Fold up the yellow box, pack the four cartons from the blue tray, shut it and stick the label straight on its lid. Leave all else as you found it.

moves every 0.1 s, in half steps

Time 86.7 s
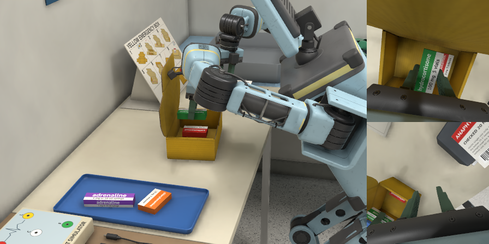C525 R529677707485599494580516557040e584635771 L499685654484599503517500599039e516630576

L497540501
L497580503
L499598504
L499592502
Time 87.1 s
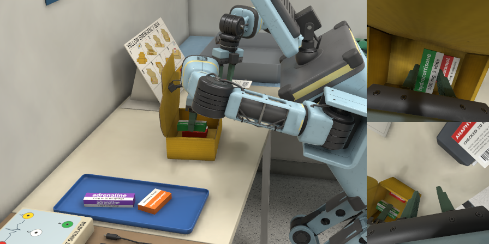C525 R529677707485599494580516557040e584635771 L499699654485599503517500599039e514637577

L500566500
L500536500500500500507
L500514500
hold
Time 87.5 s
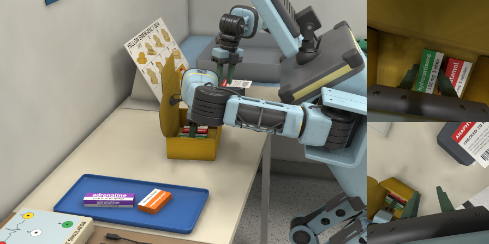C525 R529677707485599494580516557040e584635771 L499709654485599503517500599046e513642577

hold
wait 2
L503450499e508468497
L505400498e514444497
L507380492500498500500e517440490
